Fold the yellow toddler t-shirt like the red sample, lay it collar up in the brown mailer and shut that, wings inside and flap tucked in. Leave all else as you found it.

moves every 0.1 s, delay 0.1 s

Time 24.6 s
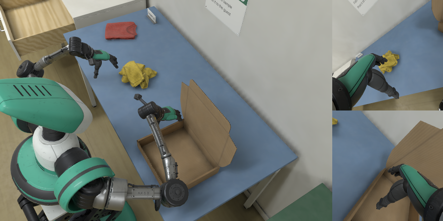C552 R508759436501600500579500561096t515488623i521606624m504606625r487607622l472604602e511738343 L434734498500600501421501439096t515512623i521394624m504394625r488393622l472396602e344733493

hold
B500502500
B501508498
B501516497
B502525495
L498501503 B503533494
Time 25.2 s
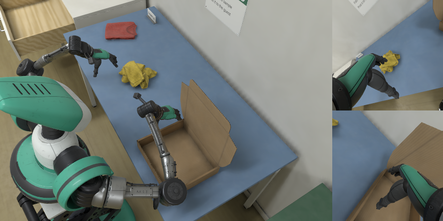C552 R505759439500600500580500560096t515488623i521606624m504606625r487607622l472604602e508738347 L432734502500600501420501439096t515512623i521394624m504394625r488393622l472396602e342733498

B504541492
B504548491
B504554489
B505558488
B506562488
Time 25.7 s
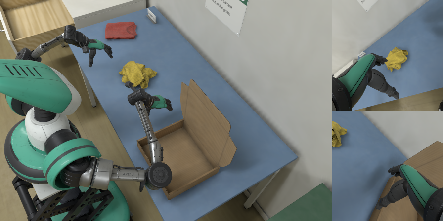C552 R494759457500600500582500557096t515488623i521606624m504606625r487607622l472604602e494738364 L423734522500600501418501442096t515512623i521394624m504394625r488393622l472396602e333733521

B506566488
B506568487
B506568486
B506567487
B506566487
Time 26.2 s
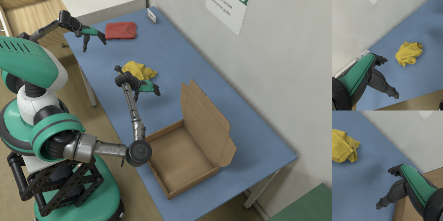C552 R480759481501600500584500553096t515488623i521606624m504606625r487607622l472604602e475738389 L412734550501600501416501446096t515512623i521394624m504394625r488393622l472396602e322733552

B506563488
B505559488
B504554490
R500499498 B504548490
B504542492
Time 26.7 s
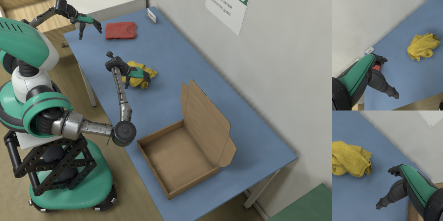C552 R469759501501600500586500550096t515488623i521606624m504606625r487607622l472604602e463738407 L404734572501600500414501449096t515512623i521394624m504394625r488393622l472396602e315733575

B503534493
B502526495
B501517497
B501509498
hold
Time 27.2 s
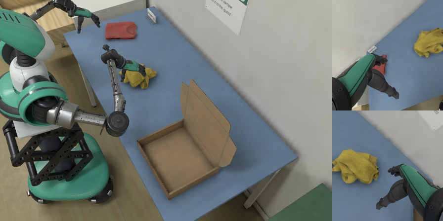C552 R464759512501600500587500549096t515488623i521606624m504606625r487607622l472604602e454738419 L400734584501600500413501451096t515512623i521394624m504394625r488393622l472396602e311733591

hold
hold
hold
hold
hold
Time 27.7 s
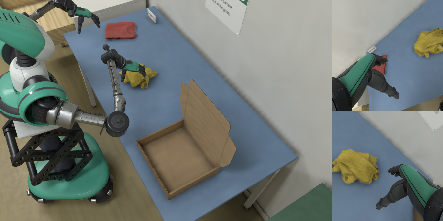C552 R464759511501600500587500549096t515488623i521606624m504606625r487607622l472604602e454738419 L401734583501600501413501451096t515512623i521394624m504394625r488393622l472396602e311733591

hold
R503498494t500501500i500499500m500499500r500499500l500499500 L506501493t500499500i500501500m500501500r500501500l500501500
R506497488t500506501i500494501m500493500r500493500l500495503 L513503487t500494501i500506501m500507500r500507500l500505503
R509495481t500511501i500489501m500488500r500488500l500492504 L521505479t500489501i500511501m500512500r500512500l500508504
R511494477t500515501i500486501m500488500r500488500 L527507473t500485501i500514501m500512500r500512500
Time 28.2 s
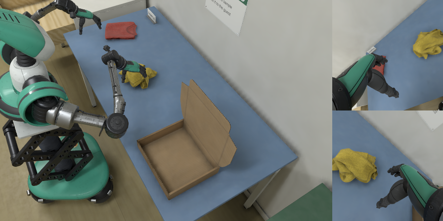C552 R466758508501600500587500549095t515492624i521601625m504602625r488602622l472602604e454737417 L404735580500600501413501451095t515508624i521399625m504398625r488397622l472398604e313732592

R513493474t500513500i500488500m500488500r500488500l501493503 L532509468t500487500i500512500m500512500r500512500l501507503e548512503
R514494473t500512500i500489500m500488500r500488500l501494503 L534512467t500488500i500511500m500512500r500512500l500506503e548508500
R513494473t500511500i500489500m500488500r500488500l500490503 L534514466t500487500i500511500m500512500r500512500l500510503e543503499
R513495474t500507500i500495500m500495500r500495500l500490502 L534516466500501500500t500486500i500512500m500512500r500512500l500514502e541501496
R512495475t500505500i500495500m500495500r500495500l500495500 L533517467t500489500i500512500m500512500r500512500l500514501e540505493
